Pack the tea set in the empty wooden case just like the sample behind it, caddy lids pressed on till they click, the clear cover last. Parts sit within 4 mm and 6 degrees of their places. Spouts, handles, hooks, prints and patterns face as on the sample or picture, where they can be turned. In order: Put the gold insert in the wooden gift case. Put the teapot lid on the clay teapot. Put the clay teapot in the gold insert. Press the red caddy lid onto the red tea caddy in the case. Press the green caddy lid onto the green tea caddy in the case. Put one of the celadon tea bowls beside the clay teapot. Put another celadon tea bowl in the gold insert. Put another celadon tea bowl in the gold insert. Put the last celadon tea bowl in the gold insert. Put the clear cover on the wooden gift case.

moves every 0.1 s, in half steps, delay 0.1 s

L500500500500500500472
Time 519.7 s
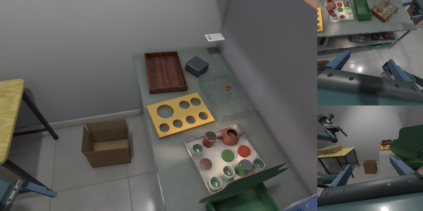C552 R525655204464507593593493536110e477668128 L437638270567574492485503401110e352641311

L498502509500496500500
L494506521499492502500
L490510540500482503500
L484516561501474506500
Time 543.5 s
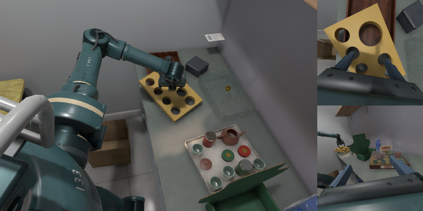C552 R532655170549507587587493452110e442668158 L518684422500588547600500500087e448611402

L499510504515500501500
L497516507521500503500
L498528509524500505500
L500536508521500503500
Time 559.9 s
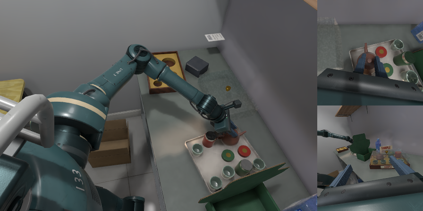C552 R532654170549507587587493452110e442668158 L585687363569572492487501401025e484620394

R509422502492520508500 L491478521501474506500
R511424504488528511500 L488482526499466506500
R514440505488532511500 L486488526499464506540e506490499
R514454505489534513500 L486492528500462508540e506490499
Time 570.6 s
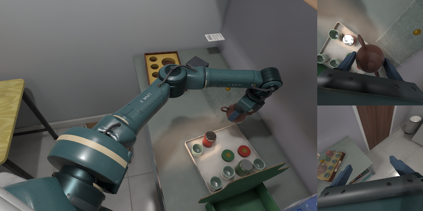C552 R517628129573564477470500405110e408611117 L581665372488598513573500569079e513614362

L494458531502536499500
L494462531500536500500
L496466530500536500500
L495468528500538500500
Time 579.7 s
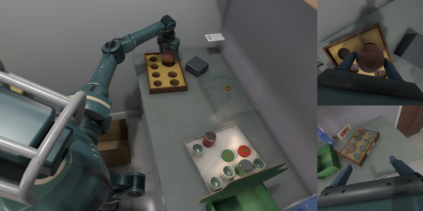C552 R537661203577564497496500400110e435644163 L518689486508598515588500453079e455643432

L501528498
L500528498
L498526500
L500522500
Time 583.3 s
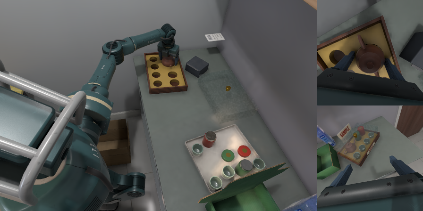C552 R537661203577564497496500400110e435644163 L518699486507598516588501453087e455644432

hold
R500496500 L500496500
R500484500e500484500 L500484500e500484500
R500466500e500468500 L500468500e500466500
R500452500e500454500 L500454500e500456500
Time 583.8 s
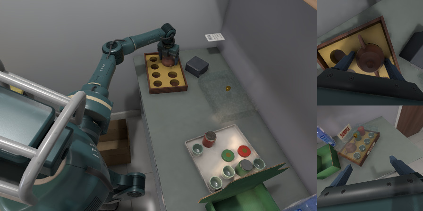C552 R537660203577564497496500400110e435642163 L518697486507598516588501453087e454643432

R500448500e500452500 L500448500e500456500
R500450500e500450500 L500448500e500456500
R500454500e500456500 L500454500e500458500
R500460500e500462500 L500462500e500460500
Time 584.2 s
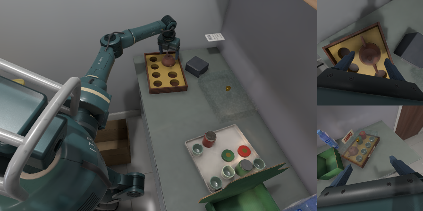C552 R537649203577564497496500400110e435632163 L518687486508598516588501453087e454634432

R500462500e500462500 L500462500e500460500
R500468500e500466500 L500468500e500460500
R500482500e498478500 L500482500e500468500
hold
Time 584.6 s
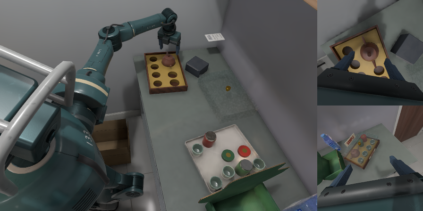C552 R536641203577564497496500400110e435624163 L518679486508598516588501453087e454625432

hold
hold
hold
hold
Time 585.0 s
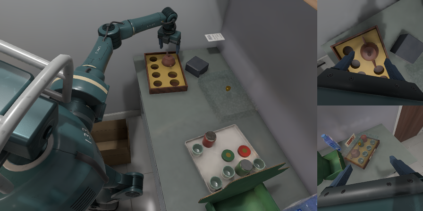C552 R536640203577564497496500400110e434623163 L518678486507598516588501453087e454623432

B500498499
B501494495
B502488491
B503482487
B504477484
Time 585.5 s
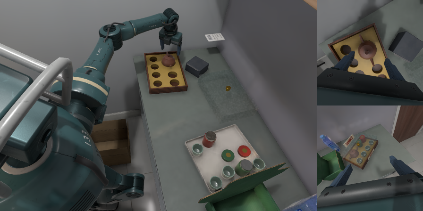C552 R535640200577564496495500400110e433623161 L521678482508598516588501452087e456623429

B504473480
B505470477
B505467475
B506464474
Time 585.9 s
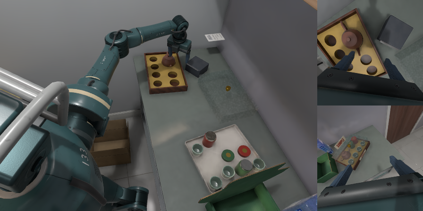C552 R530640183576564491489500401110e426623150 L532678466509598515585501447087e464623417

B506463473
B506462472
B505463473
B505465474
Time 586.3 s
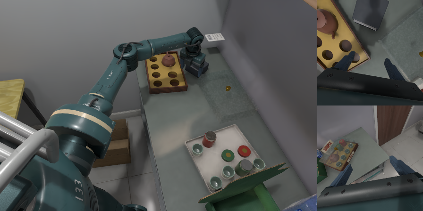C552 R522640159576564485481500402110e415623135 L546678441510598514580501440087e475623397

B505467475
B504470477
B504474481
B503479485
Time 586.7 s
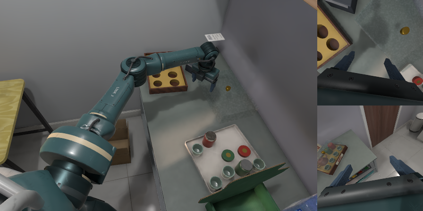C552 R512641138574564480474500403110e404623122 L557678417511598514576501435087e483623379

B503484488
B502489491
hold
hold
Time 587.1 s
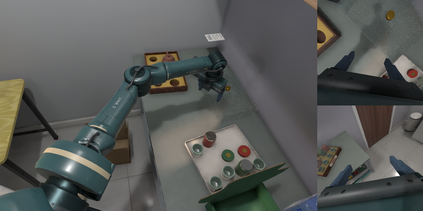C552 R507640127574564477471500404110e398623115 L562678405511598513573501432087e486623370

hold
hold
hold
hold
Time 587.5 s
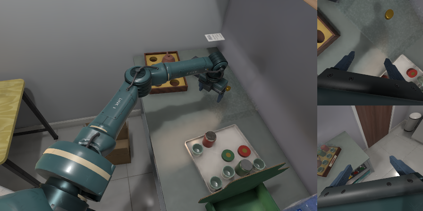C552 R506640127573564477470500404110e398623115 L562678405511598513573501432087e486623370

L506500490502504499500
L513500477504510495478
L522500461507518492500
L531502447509524488500
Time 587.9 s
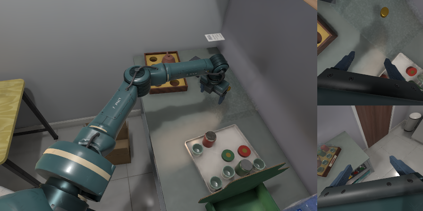C552 R507640127573564477470500404110e398623115 L564678402514598515570501428082e486623370

L538502436510528485500
L542502430512530484500
L542502430509530484500
L543502429509532484500
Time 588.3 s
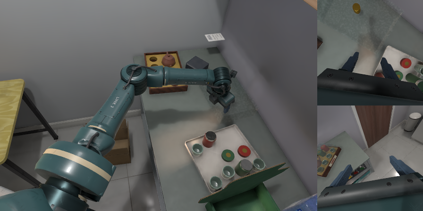C552 R506640127573564477470500405110e398623115 L572679388527594519553501415065e483622371

L542502427508532482500
L541502425507532483500
L541504425506530481500
L542504427506530481500
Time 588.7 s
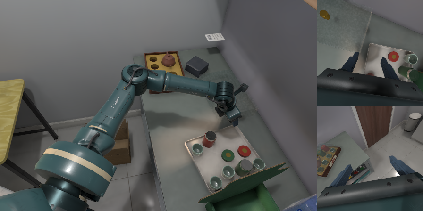C552 R506640127573564477470500405110e398623115 L581679373543589516532501405065e483623371

L543506424503532480500
L543506424501532481500
L537510430501528481500
L534510436502526483500
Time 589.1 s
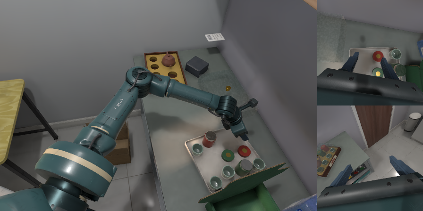C552 R506640127573564477470500404110e398623115 L590681357557582507510501401065e486624370

L524512455501518488500
L514512475499512494500
L507510487
L504504495499502498500
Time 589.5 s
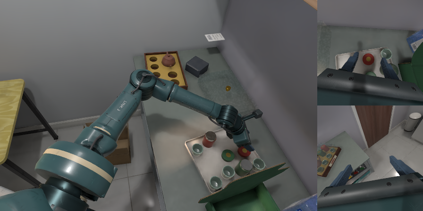C552 R506640127573564477470500404110e398623115 L595683349564577499498501400065e489626368

L502502499
L500502500
hold
hold
hold
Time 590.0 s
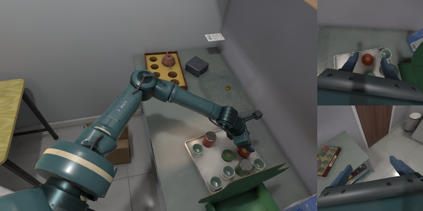C552 R506640127573564477470500404110e398623115 L595684348564577499498501400065e490626368

hold
hold
L499500503
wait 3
L504514500
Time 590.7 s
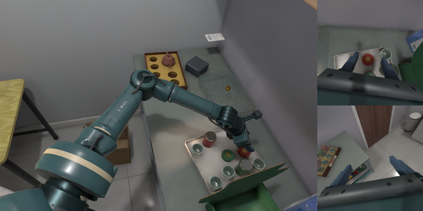C552 R506640127573564477470500404110e398623115 L595684349564577499498501400065e490626368

L509530500
L513554500502502499500
L515568499
L511570499
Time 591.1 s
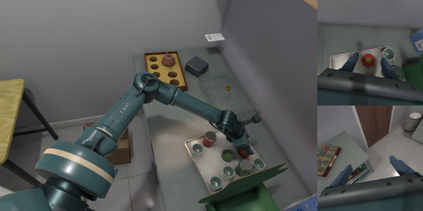C552 R506640127573564477470500404110e398623115 L597692349564577499497501400065e492628367

L504560500
L500542500
L500526500
L500512500
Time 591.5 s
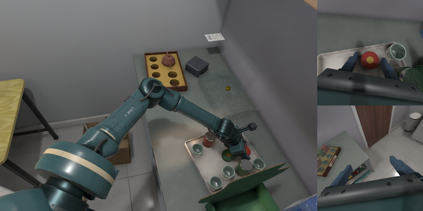C552 R506640127573564477470500404110e398623115 L598703349564576499497501400065e496632365

L500504500
hold
L500500500500500500460
L500500500500500500460
L500500500500500500460
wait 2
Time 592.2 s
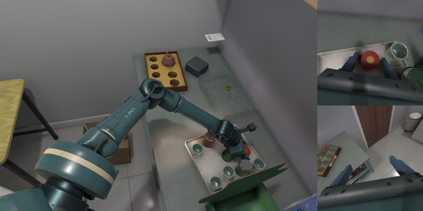C552 R506640127573564477470500404110e398623115 L598704349564576499497502400065e496632364

L500500500500500500460
L500500500500500500490
L500500500500500500490
L500500500500500500490
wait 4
L500484500
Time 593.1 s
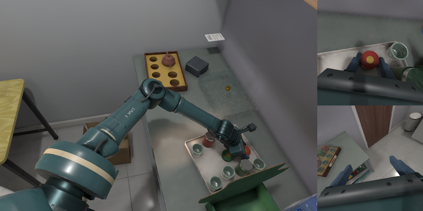C552 R506640127573564477470500404110e398623115 L598704349564576499497502400051e496632364

L498464501
L489436506500496500500
L478418510500492500500
L454414520500484500500
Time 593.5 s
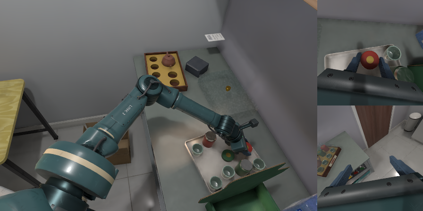C552 R507640127573564477470500405110e398623115 L597695349564576500499502400051e494630366

L434420529500476500500
L415444537500470500500
L412470539498468501500e425470525
L424498532498474501500e441484516
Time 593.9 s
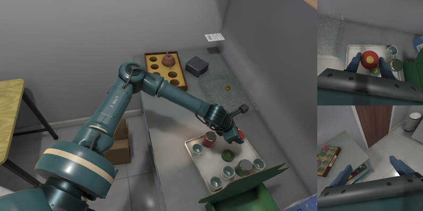C552 R506640127573564477470500404110e398623115 L582680355564576512517502401051e481621372

L446516522498482501500
L472522511501490502500
L488520504
L498514501
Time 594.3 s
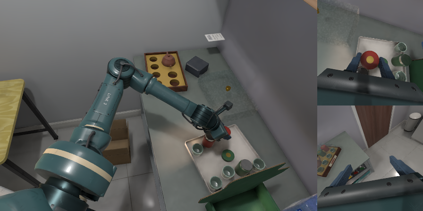C552 R506640127573564477470500404110e398623115 L572682359561577519528501404051e472618374

hold
L500502500
L500502500
hold
hold
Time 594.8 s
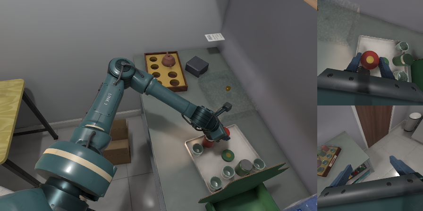C552 R506640127573564477470500404110e398623115 L572684359561577519528502404051e472619374

hold
L486500499
L470500500
L454504500
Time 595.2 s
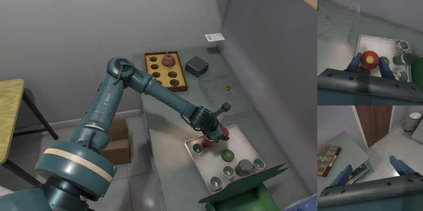C552 R507640127573564477470500404110e398623115 L570684359561577519528502404051e471618374

L450510500499500498500
L461516499
L478518498
L492518498
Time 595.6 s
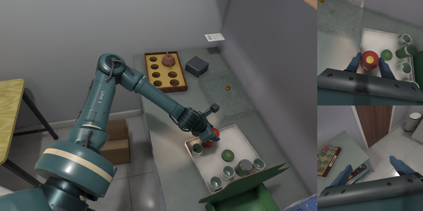C552 R506640127573564477470500404110e398623115 L561686359562576519528501404051e464615375

L498516501
L500510500
L500504500
hold
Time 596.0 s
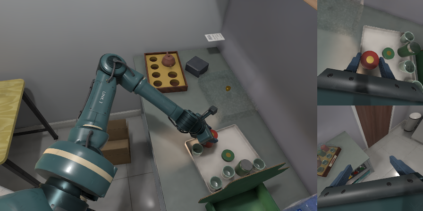C552 R506640127573564477470500404110e398623115 L561689359562576519528501404051e465615375

hold
L497510499502500504500
L495522498501500506500
L493530499499500507500
L490540499499500510500
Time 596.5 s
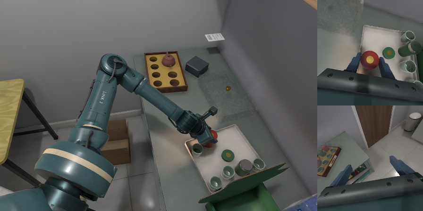C552 R506640127573564477470500404110e398623115 L561690359561576520528502404051e465616375

L488540499
hold
L490540499
hold
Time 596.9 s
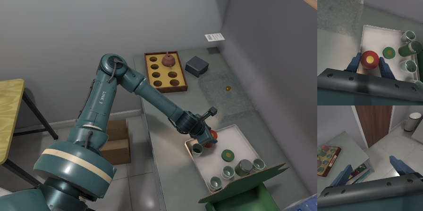C552 R506641127574564477470500404110e398623115 L561690359562576520528503404051e466616375

L490542499498500513500
L488546499
L487550498496500514500
hold
L488546499
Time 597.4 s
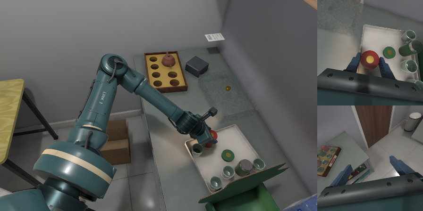C552 R506641127574564477470500404110e398623115 L561690359561577520528503404052e466616375

hold
hold
L496522500499500507500
L498504501501500502500
L498482501
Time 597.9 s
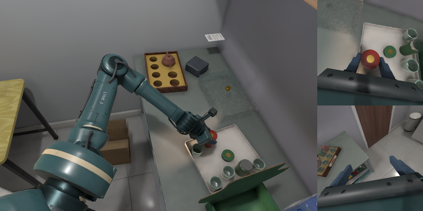C552 R506640127574564477470500405110e398623115 L560692359560578519528502404051e466616375

L498458508500498500500
L492434527499494498500
L482428551502490499500
L472434574502486499500
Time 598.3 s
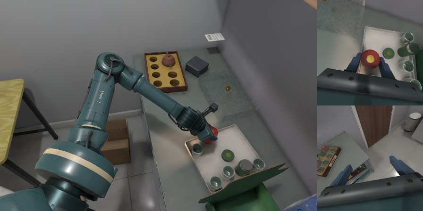C552 R506640127573564477470500405110e398623115 L559684361560578520529502404051e462614375

L466446589500482500500e445480495
L465462599500478500500e450486495
L464472601500478500500e456488494
L460480603500478500500
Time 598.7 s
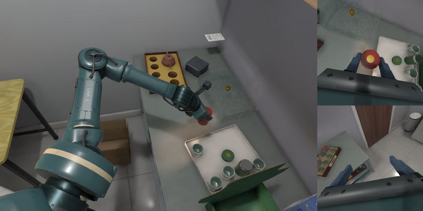C552 R506640127573564477470500404110e398623115 L553672379557577528541503409051e450609374

L460484606500478500500
L460490606502478499500
L458496607502478499500
L459500604500478500500
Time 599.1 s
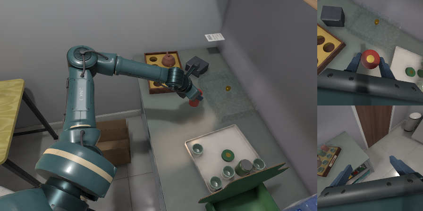C552 R506640127573564477470500404110e398623115 L544668401552577537555503417051e444607373

L458502607500476500500e496504500
L459506604500476500500e502512504
L461510605500476500500e509514504
L461516601503478501500e517516507
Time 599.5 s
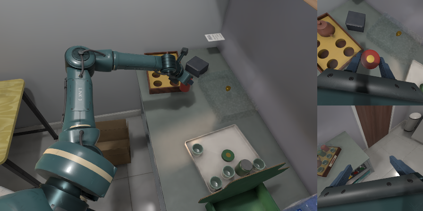C552 R507640127573564477470500404110e398623115 L535669423545577545569502427051e443607373

L463520595503480501500
L473524572502486499500
L481528549500490500500
L490524524500494500500
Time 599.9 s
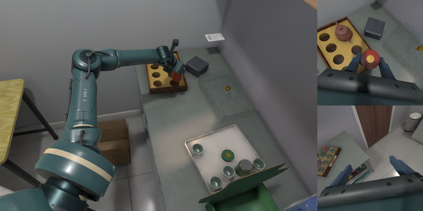C552 R506640127573564477470500404110e398623115 L527673443538577551578503437051e447611374

L497516506
L500510500
L502506499
hold
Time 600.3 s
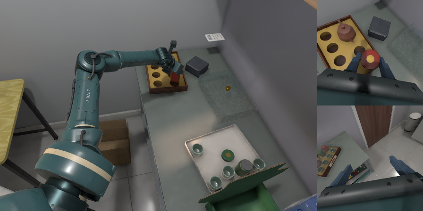C552 R506640127573564477470500404110e398623115 L526677446537577552580503440051e449612374

L499500498
hold
hold
L500500500
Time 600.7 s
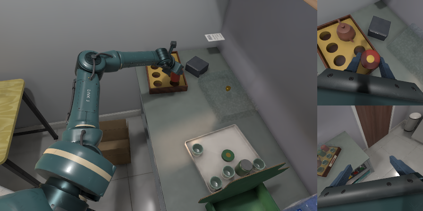C552 R506640127573564477470500404110e398623115 L526677446537577552580503440051e449612374

hold
L500502500
L500514500
L498526501
L498534501501500497500
L500534500
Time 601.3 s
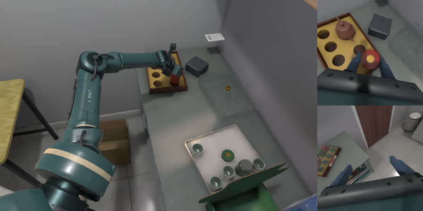C552 R507640127573564477470500404110e398623115 L526681446537577552580503439051e449613375

L502532499
L502528499
L500524500e508512502
L499518498e501514502
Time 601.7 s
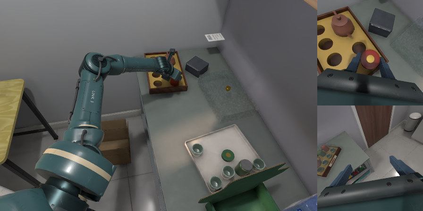C552 R506640127573564477470500404110e398623115 L526688446538576552580502439051e452615375

Le498508501
L498502501
hold
L500502500
